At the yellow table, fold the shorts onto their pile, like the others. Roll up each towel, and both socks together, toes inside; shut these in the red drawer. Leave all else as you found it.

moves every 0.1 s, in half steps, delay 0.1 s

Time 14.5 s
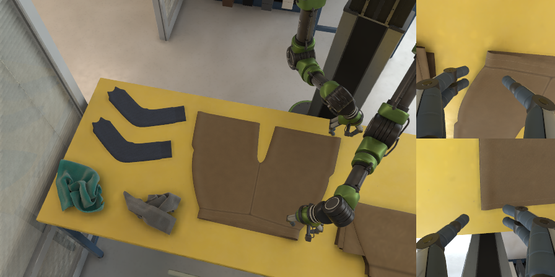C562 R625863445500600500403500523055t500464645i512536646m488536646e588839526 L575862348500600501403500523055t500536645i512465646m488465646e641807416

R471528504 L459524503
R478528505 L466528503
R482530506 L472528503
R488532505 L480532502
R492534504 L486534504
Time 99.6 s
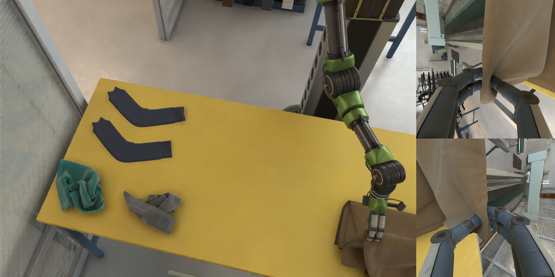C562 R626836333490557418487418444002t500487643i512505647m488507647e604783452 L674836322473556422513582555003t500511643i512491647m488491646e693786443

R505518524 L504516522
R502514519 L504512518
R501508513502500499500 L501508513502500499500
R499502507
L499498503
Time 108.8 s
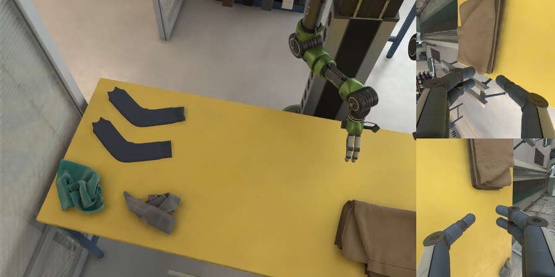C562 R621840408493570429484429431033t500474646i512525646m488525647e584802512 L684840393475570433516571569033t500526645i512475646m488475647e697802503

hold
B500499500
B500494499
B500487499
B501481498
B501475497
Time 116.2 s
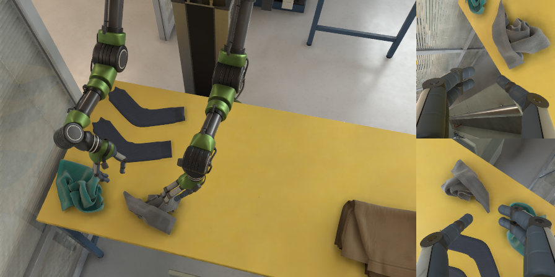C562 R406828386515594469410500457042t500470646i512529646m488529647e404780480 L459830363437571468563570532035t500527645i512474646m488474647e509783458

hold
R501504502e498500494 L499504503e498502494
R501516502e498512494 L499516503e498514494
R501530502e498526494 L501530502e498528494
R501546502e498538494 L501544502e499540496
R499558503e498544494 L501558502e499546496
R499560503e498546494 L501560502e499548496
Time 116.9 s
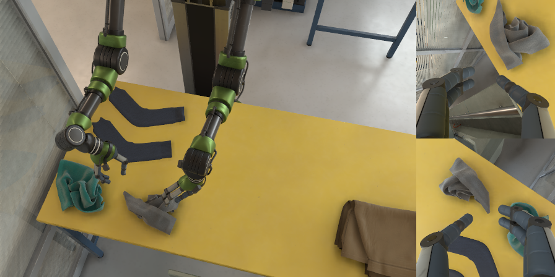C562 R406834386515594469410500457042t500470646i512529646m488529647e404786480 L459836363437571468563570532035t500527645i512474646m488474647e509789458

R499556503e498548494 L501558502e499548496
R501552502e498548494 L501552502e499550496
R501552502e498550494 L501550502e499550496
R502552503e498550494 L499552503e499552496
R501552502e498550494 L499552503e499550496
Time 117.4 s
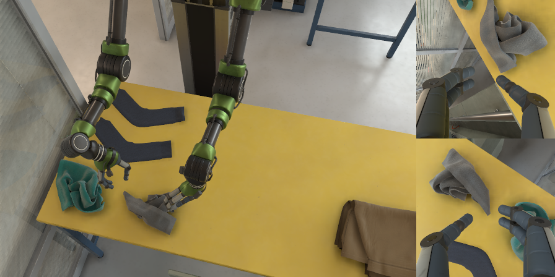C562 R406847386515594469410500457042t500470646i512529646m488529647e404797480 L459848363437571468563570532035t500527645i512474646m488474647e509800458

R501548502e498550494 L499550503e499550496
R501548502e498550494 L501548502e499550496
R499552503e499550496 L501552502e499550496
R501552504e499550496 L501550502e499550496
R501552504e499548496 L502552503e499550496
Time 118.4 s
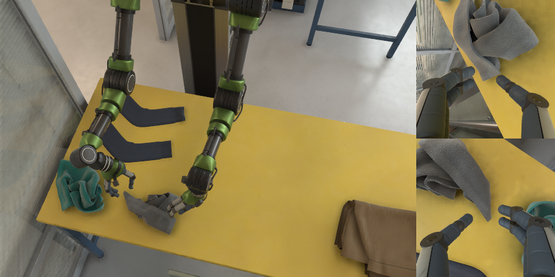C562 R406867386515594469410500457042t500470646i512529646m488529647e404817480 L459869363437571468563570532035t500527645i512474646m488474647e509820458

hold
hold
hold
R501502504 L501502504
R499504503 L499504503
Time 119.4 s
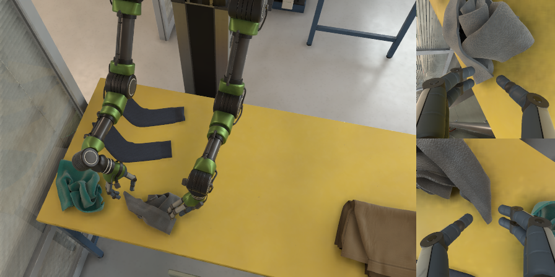C562 R406873386515594469409500458042t500470646i512529646m488529647e404822480 L459875363437571468563570532035t500527645i512474646m488474647e509825458

R502514503 L498512501
R502514503 L497510499
R502514503
R502512503 L496502498
R502512503 L493500497
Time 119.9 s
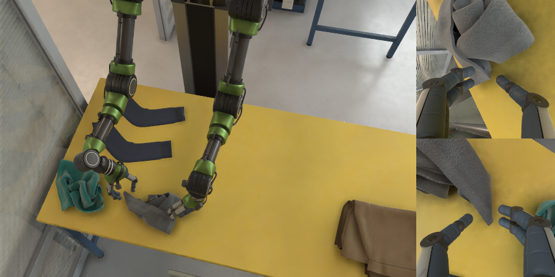C562 R406876386514594469409500458042t500470646i512529646m488529647e404822481 L459877363437571468563570532035t500527645i512474646m488474647e509825458

R501512504 L490500495
R499512503 L487498494
R501510502 L484498494
R501510502 L481498493
R502508503 L480498491
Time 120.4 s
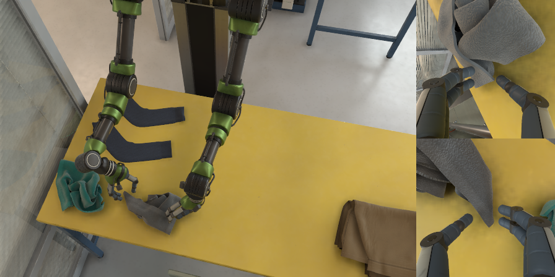C562 R406878387514594469409500458042t500470646i512529646m488529647e404822481 L456877361437571468563570533035t500527645i512474646m488474647e508823456

R502508503 L481498493
L484498494
R501502502 L488498496
hold
hold
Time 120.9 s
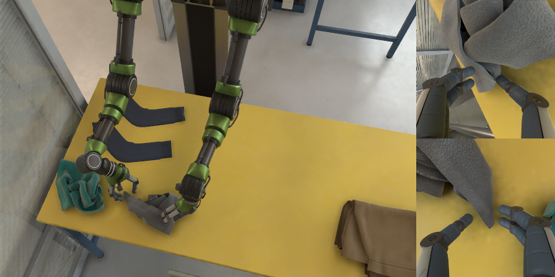C562 R407880387514594469409500458042t500470646i512529646m488529647e404823481 L452877359437571468563570532035t500527645i512474646m488474647e505820453

hold
Rt500505500i500496500m500496500 Lt500496500i500504500m500505500
Ri500495500m500495500 Lt500495500i500505500
Rt500505500 Lt500495500m500505500
Rt500505500i500495500m500495500 Lt500495500i500505500m500506500
R502500503t500505500i500495500m500495500 Lt500495500i500505500m500505500
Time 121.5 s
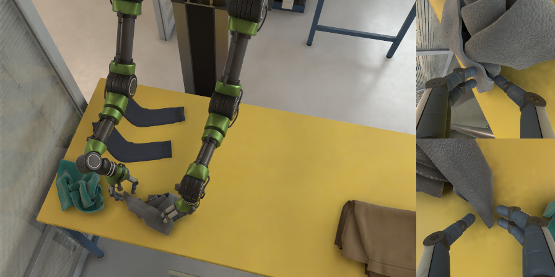C562 R406880387514594469409500458033t500475646i512525646m488525646e404823481 L452877359437571468563570532027t500522645i512478646m488479647e505820453

Rt500505500i500495500 Lt500495500i500505500m500506500
Rt500505500i500495500m500495500 Lt500495500i500505500m500506500
Rt500505500i500495500 Lt500495500i500505500m500506500
R501500502t500505500i500495500m500496500 Lt500495500i500505500m500506500
Rt500505500i500495500m500496500 Lt500495500i500505500m500506500
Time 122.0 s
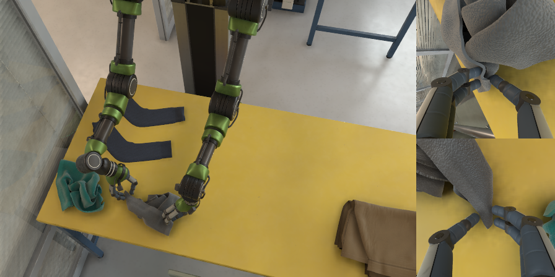C562 R407880387514594469409500458020t500482646i512518646m488520646e404823481 L452877359437571468563570532012t500515645i512485647m488487647e505820453

Rt500505500i500495500m500496500 Lt500495500i500505500m500506500
Rt500505500i500495500m500496500 Lt500495500i500505500m500506499
Rt500506500i500495500m500496500 Lt500494500i500506500m500507499
Rt500506500i500495500m500496500 Lt500493499i500506499m500507499
Rt500506500i500495500m500496501 Lt500498499i500507499m500507499
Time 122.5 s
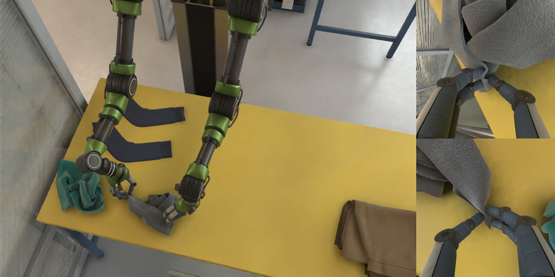C562 R407880387514594469409500458007t500489646i512511647m488515646e404823481 L452877359437571468563570532003t500511647i512490648m488492648e505820453

Rt500506499i500494499m500496500 Li500508499m500504499
Rt500507499i500493499m500495500 Li500508499m500503498
Rt500503499i500495499m500494500 Lt500494498i500504498m500505498
Ri500497499 Lt500482492i500512494m500514494
Ri500497498m500493499 Lt500470483i500521487m500523487
Rm500493499 Lt500464476i500528483m500529482
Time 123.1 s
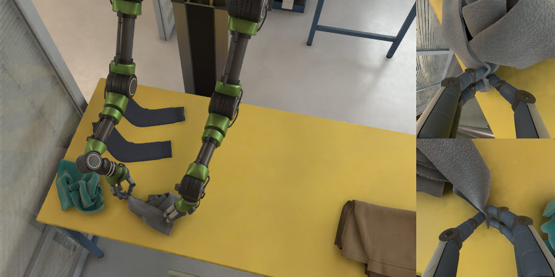C562 R406880387514594469409500458003t500491647i512510648m488511648e404823481 L452877359437571468563570532000t500511647i512493648m488495648e505820453

Rm500493499
Rm500493499
Rm500492499
Rm500494499
Rt500517492i500488495m500487494
R502504503502500499500t500529483i500478489m500478488
Rt500537474i500471484m500471483
hold
Rt500535476i500473485
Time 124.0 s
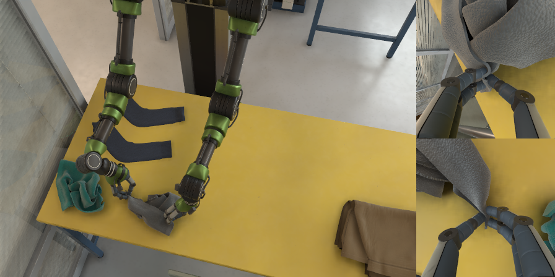C562 R407880387514594469409500458000t500492646i512508647m488508647e404822480 L452877359437571468563570532000t500509646i512494647m488496647e505820453

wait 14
R501498502 L501496502
R501490502e499486496 L501488502e499486496
R501478502e499474496 L501476502e499474496
R501464502t500532479i500475487m500474486e499458496 L499462503e499458496
R501450502t500527483i500480489m500478489e499448496 L499450503e499448496
R501438502t500522488i500484492m500483492e499444496 L499438503e499444496
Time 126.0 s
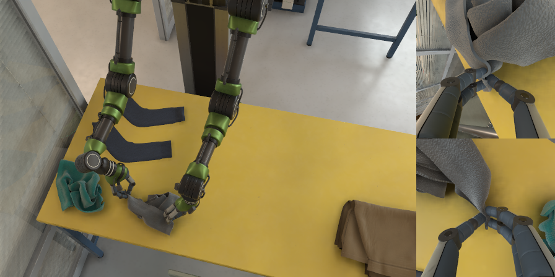C562 R407876387514594470409500458000t500493646i512508647m488508647e404817480 L452873359437571468563570532000t500509646i512494647m488496647e505815453

R501436502t500519491i500487494m500486494e499444496 L501436502e499444496
R501440502e499444496 L501440502e499444496
R501444502e499444496 L501444502e499444496
R501444502e499444496 L501444502e499444496
R499446503e499444496 L501446502e499444496
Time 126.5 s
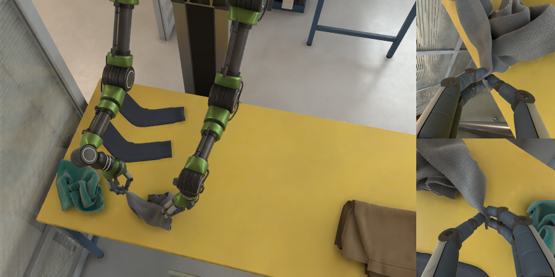C562 R407865387514594469409500458000t500492646i512508647m488509647e404809480 L452862359437571468563570532000t500509646i512494647m488496647e505807453

R499448503e499444496 L502448503e499444496
R501448504e499444496 L502448503e499444496
R502450503e499444496 L502448503e499444496
R502446503e499444496 L501446502e499444496
R501448502e499444496 L499448503e499444496
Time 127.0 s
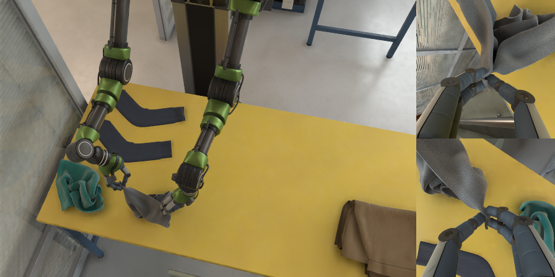C562 R407853387514594470409500458000t500492646i512508647m488509647e404796481 L452850359437571468563570532000t500509646i512494647m488496647e505794453

R501446502e498444494 L499448503e499444496
R501448502e498444494 L499448503e499444496
R501448502e498444494 L501448502e499444496
R501450502e499444496 L501450502e499444496
R501448502e499444496 L502448503e499444496
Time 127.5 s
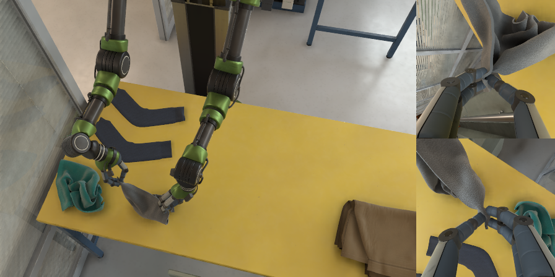C562 R407844387515594470409500458000t500492646i512508647m488509647e404788481 L452840359437571468563570532000t500509646i512494647m488496647e505785453

R499448503e499444496 L502446503e499444496
R501446504e499444496 L502446503e499444496
R501452504e499444496 L501452502e498442494
R502462503e498444494 L501462502e498444494
R501476502e498458494 L501474502e498460494
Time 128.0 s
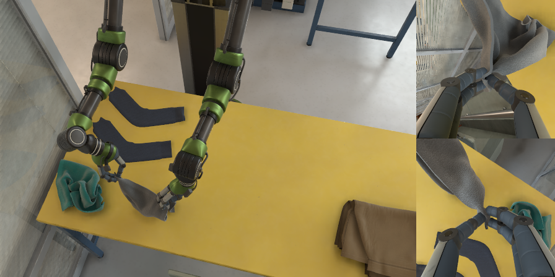C562 R407833387514594469409500458000t500492646i512508647m488509647e404777481 L452830359437571468563570532000t500509646i512494647m488496647e505775453

hold
hold
hold
hold
hold
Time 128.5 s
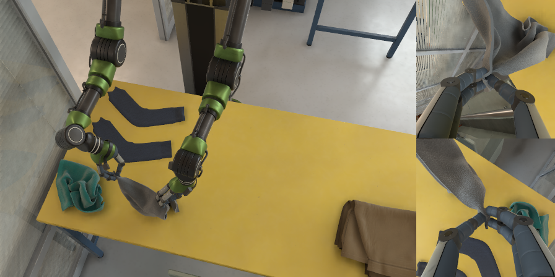C562 R407831387514594470409500458000t500492646i512508647m488509647e404772480 L452827359437571468563570532000t500509646i512494647m488496647e505770453

L501498504
hold
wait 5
R502494503498498504500 L505492504498500501500
R502492503498498508500 L506488506498498504500
R503490505497496514500 L510482508498496504500
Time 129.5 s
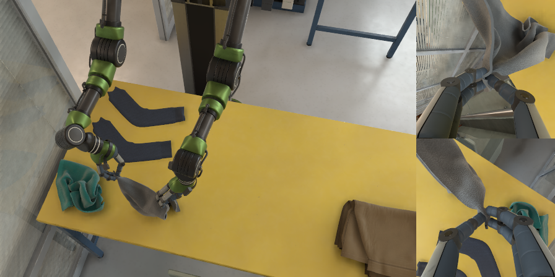C562 R406830387514594469409500458000t500492646i512508647m488509647e404773481 L452827359437571468563570532000t500509646i512494647m488496647e505770453

R505486504496494519500 L514478510497494507500
R505482504495490525500 L516472513497492507500
R507478503494488530500 L520468516495492508500
R508474505493488533500 L523462516494490509500
R509472506491486534500 L525460520495488510500
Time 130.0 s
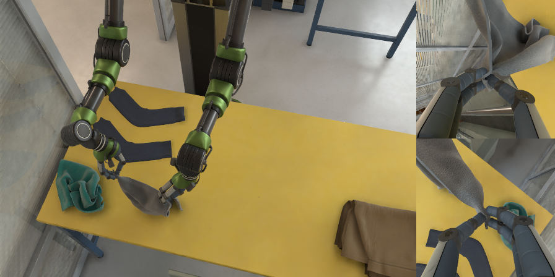C562 R407827387500594466413483453000t500492646i512509647m488509647e409775483 L455822361436567463558574533000t500509646i512494647m488496647e509776459

R509468506490486535500 L525456520493488512500
R509466506487484535500 L525456520493488512500
R510464505487484535500 L525456520492488510500
R510462505486484533500 L525456520492486510500
R510462508486484533500 L525454520492486510500
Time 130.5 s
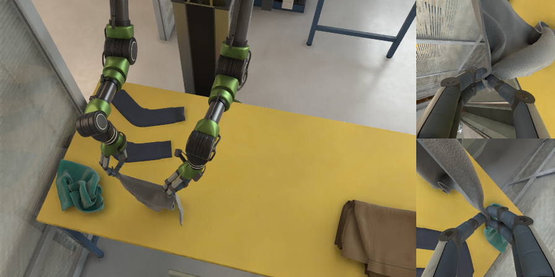C562 R408821387483589458425461447000t500493646i512509647m488509647e414778487 L460814364435561455550579534000t500509646i512494647m488496647e512781465

R510460508486484530500 L525456520494486509500
R510458508485484529500 L525456520492486510500
R509456506485484529500t500522488i500483492m500482492 L525456520492486510500
R509456506484482527500t500525485i500481490m500480490 L525456520492486510500
R510454508483482525500t500527483i500478489m500477488 L525454520492486510500
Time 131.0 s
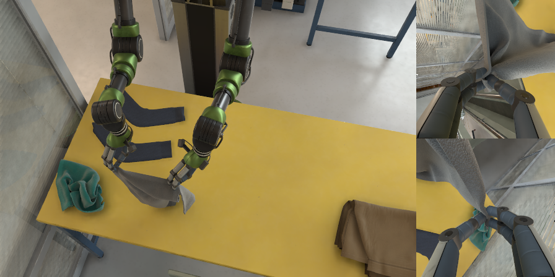C562 R410813388471579446442441445000t500493646i512509647m488509647e418782492 L464805368436554445541584535000t500509645i512494647m488496647e515785472

R511452510482480524500t500530481i500476487m500475487 L525454520492484510500
R511450510482480524500t500532478i500474485m500473485 L525454520491484508500t500467478
R511446510479478523500t500533476i500472484m500472484 L525456520491484508500
R511442510478478524500t500533477 L525454520491484508500
R513440508476476523500i500473485 L526456521491484508500
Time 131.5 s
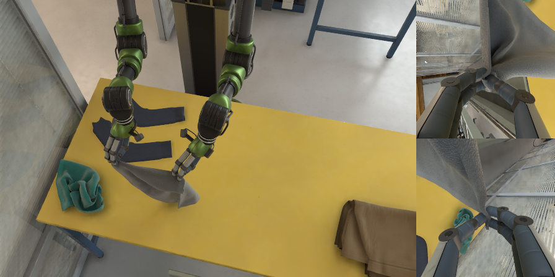C562 R413801389468564430464423447000t500494645i512509647m488508647e422786499 L469795372440545435531589533000t500509645i512494647m488496647e518788480

R514438510475476521500 L525454520489484509500
R514440510476476518500 L525458520491484508500
R513442508478476517500 L523460516490484507500
R512448507479480516500 L520466516492486505500
R509456506482482512500 L516472513493488504500
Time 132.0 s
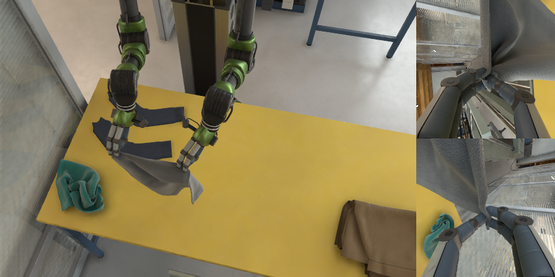C562 R417790390473548417482412455000t500494645i512509647m488508647e422788505 L473787375444538426523592531000t500509645i512494647m488496647e520790485

R506464506485486510500 L514478510495492503500
R503474505490490507500 L510484508497494502500
R502484503493494504500 L508488505497496502500
L504494502
hold
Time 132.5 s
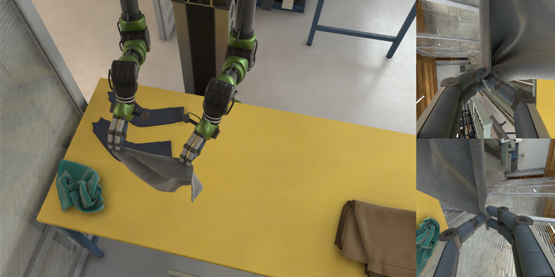C562 R419783390479538410492407463000t500494645i512509647m488508647e422789508 L476783377448534422519594529000t500509645i512494647m488496647e520791488

hold
hold
hold
hold
hold
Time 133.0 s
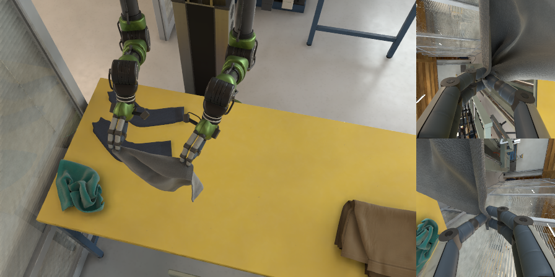C562 R419782390479537410492407464000t500494645i512509647m488508647e422789509 L476782377448534421518594528000t500509645i512494647m488496647e520791488

hold
hold
hold
hold
hold
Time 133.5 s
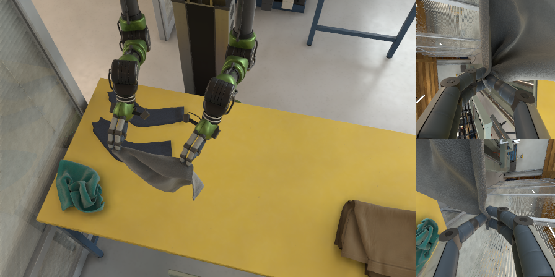C562 R419782390479537410492407464000t500494645i512509647m488508647e422789509 L476782377448533421518594528000t500509645i512494647m488496647e520791488

hold
hold
B499502500
B495508500
B490515500
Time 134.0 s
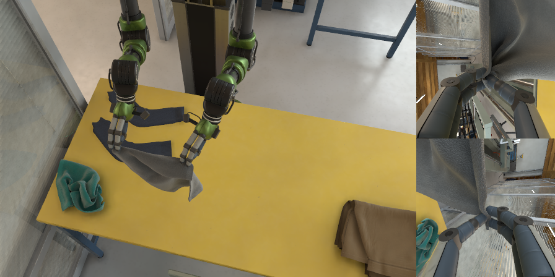C562 R419782390479537410492407464000t500494645i512509647m488508647e423789509 L476782377448534421518594528000t500509645i512494647m488496647e521791488

R505496504500500500500 B485522501
B480529501
R508496505 B476536501
B472542501
B469546501
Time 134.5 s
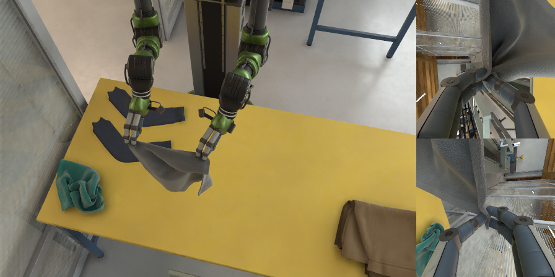C562 R434782396479537409492407464000t500494645i512509647m488508647e438789514 L490782383449534421518594528000t500509645i512494647m488496647e535791494

B466550501
B464553502
B462556502
B461558502
B461559501
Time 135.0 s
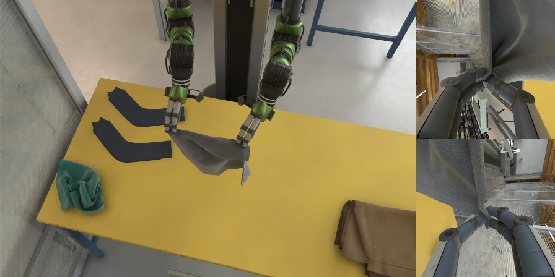C562 R466782407480537409492407464000t500494645i512509647m488508647e469789525 L523782394449534421518594528000t500509645i512494647m488496647e567791506

B461558502
B462556502
B463554502
B466551501
B469547501
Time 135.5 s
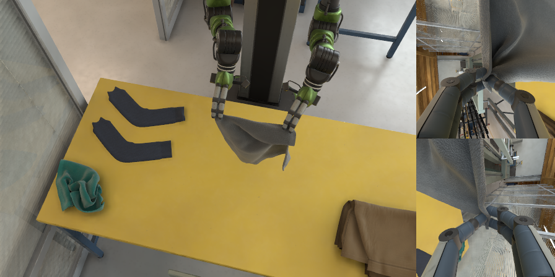C562 R503782420480537409493407464000t500494645i512509647m488508647e504789538 L560782407449533420518594528000t500509645i512494647m488496647e602791519

B472542501
B475536501
B479530501
B484524501
B489517500
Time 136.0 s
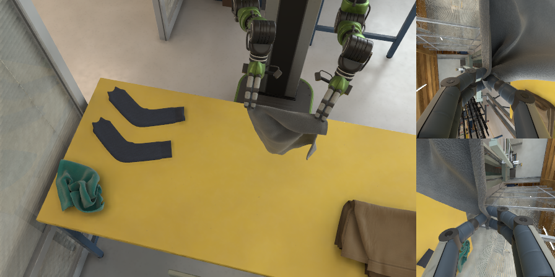C562 R528782429481537409493407464000t500494645i512509647m488508647e529789547 L585782417450533420517594528000t500509645i512494647m488496647e627791528

B494509500
hold
hold
hold
hold
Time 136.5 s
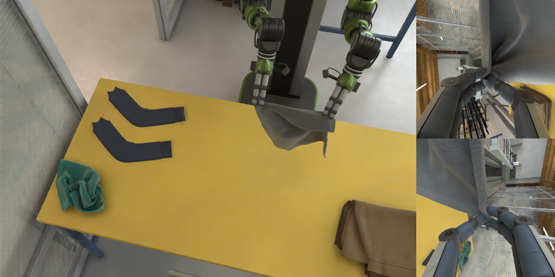C562 R533782431481537409493407464000t500494645i512509647m488508647e534789549 L590783418450534420518594529000t500509645i512494647m488496647e632791530

hold
hold
hold
hold
hold
